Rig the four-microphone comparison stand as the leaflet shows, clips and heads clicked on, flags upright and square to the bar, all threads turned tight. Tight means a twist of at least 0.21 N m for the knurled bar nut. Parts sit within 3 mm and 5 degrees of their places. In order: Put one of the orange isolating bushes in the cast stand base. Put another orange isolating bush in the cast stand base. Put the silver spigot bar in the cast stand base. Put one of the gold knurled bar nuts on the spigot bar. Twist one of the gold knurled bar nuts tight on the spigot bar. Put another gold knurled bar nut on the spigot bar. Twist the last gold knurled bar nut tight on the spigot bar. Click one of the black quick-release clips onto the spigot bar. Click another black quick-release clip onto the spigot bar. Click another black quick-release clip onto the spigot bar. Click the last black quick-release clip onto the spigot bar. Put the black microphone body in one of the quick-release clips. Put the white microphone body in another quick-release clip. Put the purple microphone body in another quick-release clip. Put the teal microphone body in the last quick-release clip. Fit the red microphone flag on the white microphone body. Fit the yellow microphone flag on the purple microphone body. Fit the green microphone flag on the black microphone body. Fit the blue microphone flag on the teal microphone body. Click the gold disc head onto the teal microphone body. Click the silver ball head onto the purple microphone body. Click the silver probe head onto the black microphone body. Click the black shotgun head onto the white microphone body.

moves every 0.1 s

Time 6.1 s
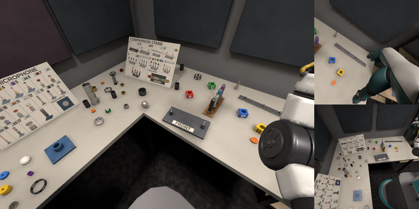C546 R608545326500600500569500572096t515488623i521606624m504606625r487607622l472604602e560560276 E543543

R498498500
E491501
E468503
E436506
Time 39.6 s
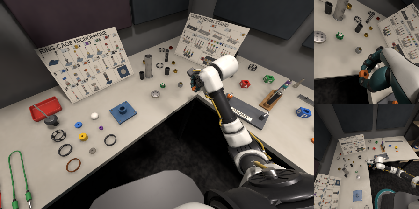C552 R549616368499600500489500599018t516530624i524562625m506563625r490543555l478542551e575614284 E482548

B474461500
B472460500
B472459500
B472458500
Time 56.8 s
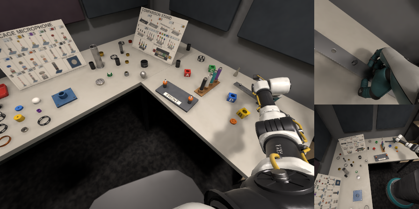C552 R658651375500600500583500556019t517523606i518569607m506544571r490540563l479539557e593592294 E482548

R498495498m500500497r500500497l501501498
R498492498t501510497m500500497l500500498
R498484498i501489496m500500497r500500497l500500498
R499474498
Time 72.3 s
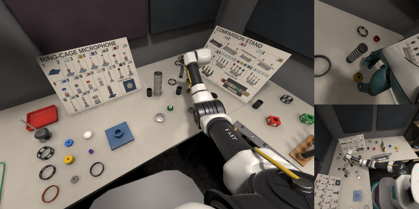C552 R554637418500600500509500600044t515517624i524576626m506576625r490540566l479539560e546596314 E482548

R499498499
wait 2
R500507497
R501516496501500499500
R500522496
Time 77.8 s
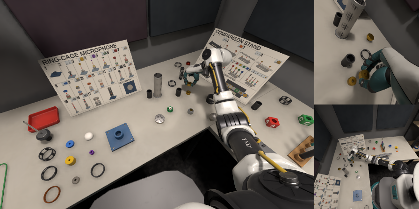C552 R549630395500600500419500559020t515527625i524561626m506564626r490543556l478541551e566602305 E482548

R499467498e498469501
R499470498e497470501
R499474499e497471501
R499476499e498472500
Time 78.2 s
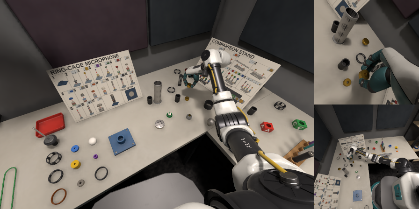C550 R548630398500600501419500559020t515527625i524561626m506564626r490543556l478541551e564601309 E482548

R499475499e498472500
R499474499e498472500
R499475498e499472500
R499474498e499472500
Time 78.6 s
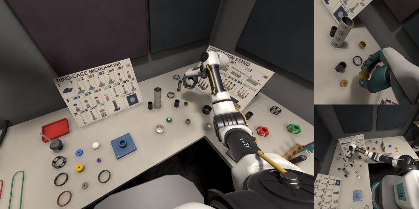C549 R547631400500600501419500559020t515527625i524561626m506564626r490543556l478541551e562601310 E482548

R500475498e499472500
R500478499e499472500
R500483499e499475500
R499490499
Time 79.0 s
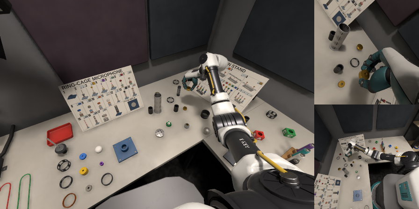C549 R547633401500600501419500559020t515527625i524561626m506564626r490543556l478541551e561601311 E482548

R499496498
hold
hold
R500495499500500500500
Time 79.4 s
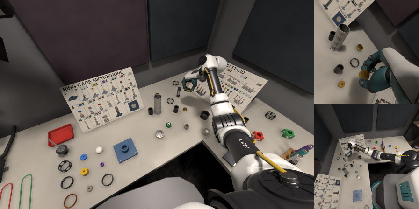C549 R547634401500600500419500559020t515527625i524561626m506564626r490543556l478541551e561601311 E482548

hold
R499497498 B499500498
B493499489
B484497473
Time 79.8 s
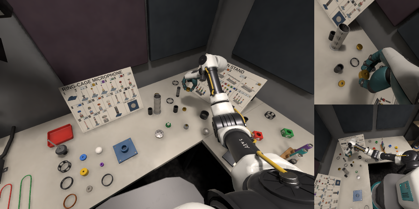C549 R547634401500600500419500559020t515527625i524561626m506564626r490543556l478541551e562601310 E482548

B474496456
B465495442
B459495433
Rt502519495i498489497m500492497 B456495428
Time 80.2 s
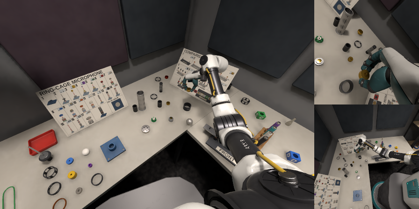C549 R547634400500600500419500559020t515527625i524561626m506564626r490543556l478541551e562601309 E482548

Rt502521494i498488496 B457495429
Rt502522493m499491496 B461495435
Rt502521493 B468496445
Rt502516496i498491497m500493498 B476497459
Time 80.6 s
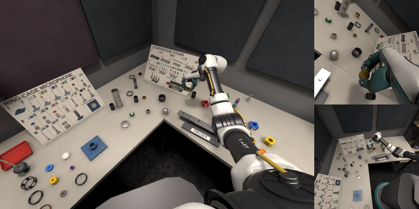C548 R546633401500600501419500559019t515528625i524561626m506563626r490543556l478541551e560601313 E482548

B486498477
Ri498490496m500493497
Ri499490497
Rt502518495
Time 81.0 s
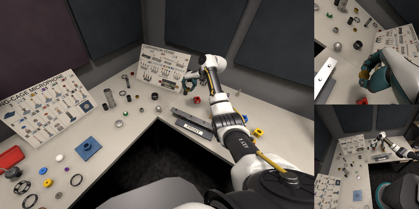C549 R546633402500600500419500559020t515527625i524561626m506563626r490543556l478541551e560601312 E482548

Rt502521494i498489496m500492497
Rt502522493i497488496m500491497
hold
Rm500491496
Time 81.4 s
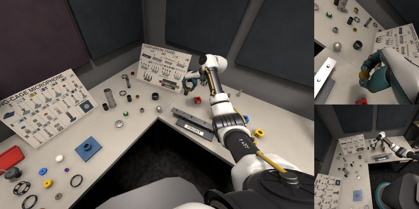C549 R547633401500600500419500559019t515528625i524561626m506564626r490543556l478541551e561601311 E482548

hold
hold
hold
hold
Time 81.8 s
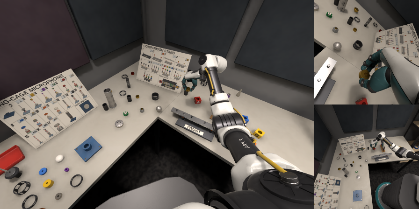C549 R547634401500600500419500559019t515528625i524561626m506564626r490543556l478541551e561601311 E482548

R498502492500492500500
R497508486500485500500
R497512482500479500500
R497513481500479500500
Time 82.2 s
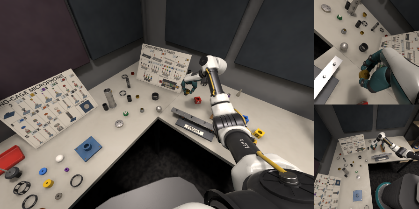C549 R546637397500600500411500546019t515528625i524561626m506564626r490543556l478541551e562601311 E482548

R496512481500478500500
R496512481500478500500t503518495i498489496m500492497
R495511482500478500500t503515496i498491497m500493498
R496512481500478500500
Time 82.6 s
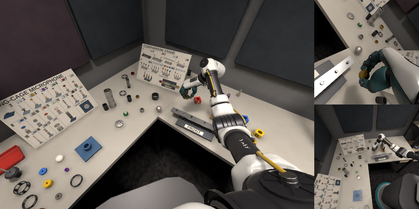C549 R545642391500600500402500518020t515528625i524561626m507564626r490543556l478541551e561601311 E482548

R496512481500479500500
R496512481500479500500
R496512481499479500500
R496512482499478500500
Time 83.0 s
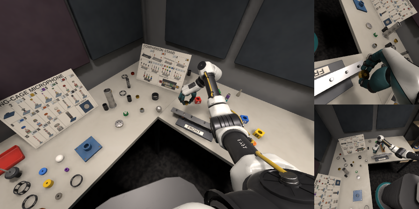C549 R543648384500600500401500490020t516528625i524561626m507564626r490543556l478541551e559602311 E482548

R496513482500478500500
R496516483500479500500
R497520486500485499500
R498521491500492499500t501516495
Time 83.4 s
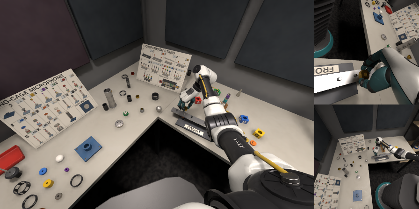C549 R542654378500600500407500464020t516528625i524561626m507564626r490543556l478541551e555602312 E482548

R498515495
R499506497500499500500
R500499499i498490496
Rt501516496
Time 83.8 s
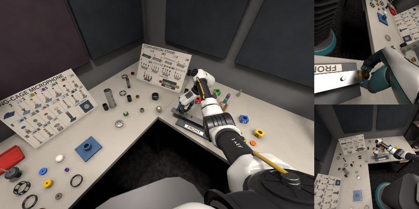C549 R542659378500600500408500461020t515527624i524561626m507564626r490543556l478541551e553602313 E482548

hold
Ri498491497
R499498498
R498498497
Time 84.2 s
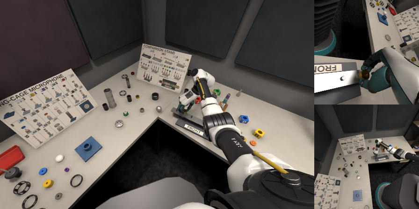C549 R542659378500600500408500462020t515527625i524560625m507563626r490543556l478541551e553602313 E482548

R498500497
R499501497
R499503498
R499503498
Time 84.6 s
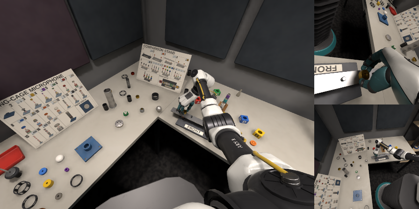C549 R542660377500600500408500462020t515527625i524561625m507563626r490543556l478541551e553602312 E482548

R499504498
R500503498
R499503498
R499501499
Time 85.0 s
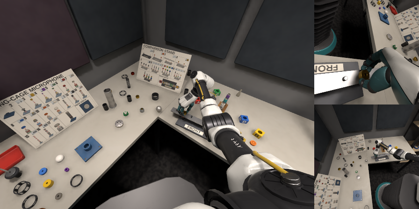C549 R542662377500600500408500462020t515527625i524561625m507563626r490543556l478541551e553602313 E482548

hold
Rt503518495i498490497m499493497
Rt503520494i498489496m499492496
Rt503522493i498488496m499491496
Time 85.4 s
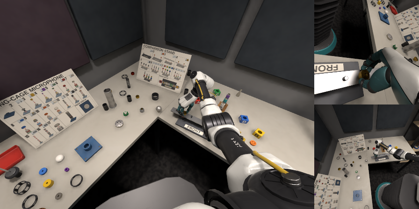C549 R542662377500600500408500462020t516527625i524560626m506563625r490543556l478541551e552602313 E482548

hold
R499498499500503500500t501521494m500492497
R499499499500514500500
R499499499500528500500
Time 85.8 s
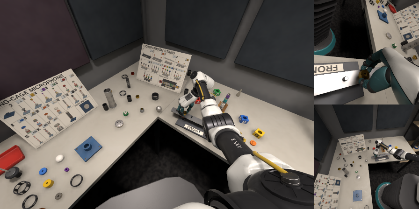C549 R542663377500600500406500467019t516527625i525560625m506563625r490543556l478541551e554603311 E482548

R499499499501542500500
R499498499501551500500t501519494i497490496m500493497
R499498499500555500500
R500498499500556501500
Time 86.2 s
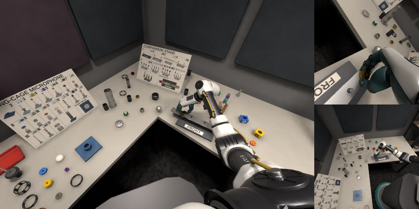C549 R542663378501600500404501527020t515528624i524561625m506564625r490543556l478541551e566615295 E482548

R499499499501556501500
R499498498501556500500
R499498498500556500500
R500498498500557500500
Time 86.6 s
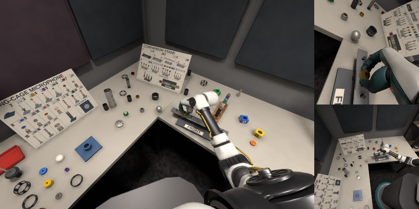C549 R542663377500600500447500585020t514529624i524561625m507565626r490543556l478541551e566624280 E482548

R500498498500558499500
R500498498500560499500t503517495i498488496m499490496
R500499498500562499500
R500499497500562499500
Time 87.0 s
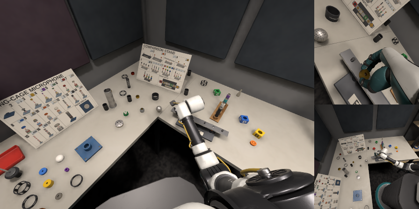C549 R542663378499600500521500598020t515529624i524562626m506565625r490543556l478541551e548630275 E482548

R500498497499562499500
R500499497498562499500
R500499497498563499500
R499498496499563499500
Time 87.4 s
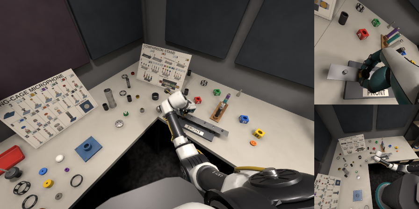C549 R542663378499600501585500552019t516529624i524562626m506564625r490543556l478541551e532626285 E482548

R499498496499563500500
R498498496498562500500
R498498496498554500500
R498497495498533500500
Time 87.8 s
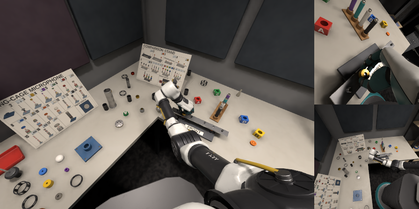C549 R542663378501600501597500476019t516529624i524562626m506564625r490543556l478541551e524612303 E482548

Rt500516496m500491497
R498498495498503501500
hold
Rt499518495
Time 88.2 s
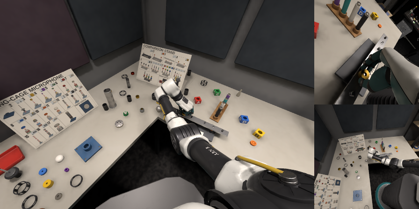C549 R542662377501600501594500465020t517528625i524562626m506564625r490543556l478541551e524610305 E482548

Rt499515496i498489497m500493498
R497498496499499500500t499506499i499495499m500497499
R497497496t500499500i500501500m500501500
R497496496499496501500t500497500i500503500m500503500
R497495496499491501500t500495500i500504500m500504500
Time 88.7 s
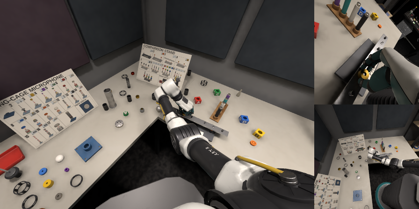C549 R542662377501600501594500466024t517526625i525564626m506566626r490543556l478541551e524610305 E482548

R498496497499474501500t499492499i500510499m500508499r500498503l500500502
R499498498499456500500t499495500i499509499m500506500r500499503l500499503
R500499498499443500500t499498500m500504500r500498506l501498506
R500498499500439499500t499501500i499501500r500500504l501498505
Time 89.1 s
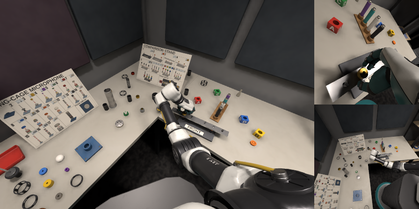C549 R542662377499600500599501514039t516520625i524574625m506572626r490542560l478540554e527620294 E482548

R500498499501438499500i499498500r500499503l500500503
R500498499501438500500r500500502l500500502
R500498499500438500500i500499500r500500502l500500502
R499498499500438500500r500500502
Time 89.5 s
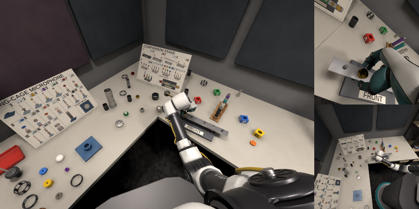C549 R542661378500600499558500581037t515521624i523573625m506573626r490541563l478539558e538629279 E482548

R499499499500438500500r500500502
R499499499500440501500
R499498499500441501500r500499501
R499498499500442501500r500499501
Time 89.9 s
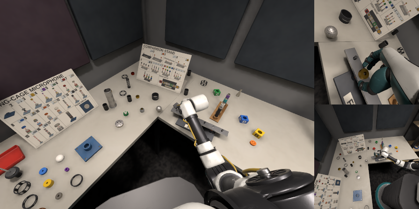C549 R542662377501600500481501598037t515521624i524573625m506573626r490541565l478539559e558628276 E482548

R499498500500442501500
R500498500499443501500
R500498500499444501500
R500498500499444501500
